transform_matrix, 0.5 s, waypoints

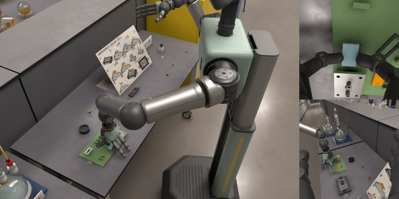R 401 -340 495, 66 74 -7, 74 -67 -5, 126, tips 0 -75 145, 23 74 147, 0 74 147, -23 74 147. L 545 173 17, 0 0 -100, 92 -39 0, 17, tips 0 19 129, 23 -90 139, 0 -16 130, -23 -88 140. Base. Camera 284 1030 1146, 6 -74 -67, -100 -8 0
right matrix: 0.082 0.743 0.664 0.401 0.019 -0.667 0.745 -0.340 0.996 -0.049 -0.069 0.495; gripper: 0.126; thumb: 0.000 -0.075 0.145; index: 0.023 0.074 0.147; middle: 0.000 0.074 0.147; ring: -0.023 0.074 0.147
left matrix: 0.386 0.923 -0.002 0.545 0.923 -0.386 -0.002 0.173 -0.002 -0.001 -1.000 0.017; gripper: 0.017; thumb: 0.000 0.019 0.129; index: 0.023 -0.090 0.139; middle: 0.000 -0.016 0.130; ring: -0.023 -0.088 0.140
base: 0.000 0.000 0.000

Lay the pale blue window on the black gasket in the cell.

right matrix: 0.081 0.743 0.664 0.401 0.020 -0.667 0.745 -0.340 0.996 -0.047 -0.069 0.495
left matrix: 0.385 0.923 -0.002 0.546 0.923 -0.385 -0.002 0.173 -0.003 -0.001 -1.000 0.028; gripper: 0.002; thumb: 0.000 0.016 0.128; index: 0.023 -0.088 0.140; middle: 0.000 -0.011 0.129; ring: -0.023 -0.085 0.142
